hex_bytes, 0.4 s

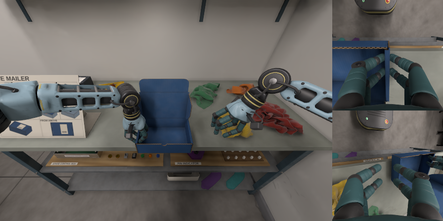R 203 361 314, -43 90 0, -90 -43 -1, 24, tips 18 -20 131, 19 20 131, -19 20 131, -19 -20 131. L -124 450 346, 1 100 1, -100 1 1, 3, tips 18 9 130, 19 -10 130, -19 -10 131, -19 9 130. Base. Camera 1329, 0 65 76, 100 0 0

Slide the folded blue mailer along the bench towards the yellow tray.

7E57F480A800800800C828008008008008008008008008008008008007E67FF808800800800FFF800800800800800800800800800800800800B676CB81B
